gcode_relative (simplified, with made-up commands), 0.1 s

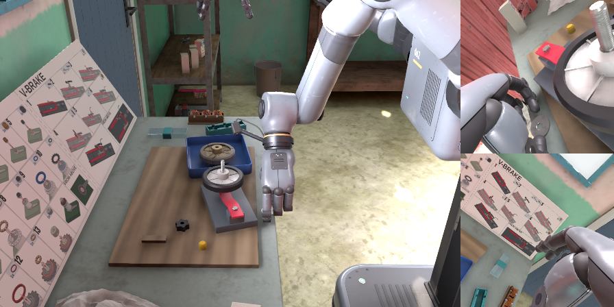R 575 -193 332, 0 0 -100, 100 0 0, 96, tips 17 -13 122, 29 106 123, 6 107 125, -18 107 121. L 470 183 -1, 0 2 -100, 4 -100 -2, 18, tips 17 -22 107, 26 -71 109, 6 -44 75, -13 -40 67. Camera 522 952 581, 4 -87 -49, -100 -3 -1

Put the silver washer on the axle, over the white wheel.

T2 G91 G1 X0.2 Y-0.1 Z-2.4 A0.0 B0.0 C0.0 S18.6
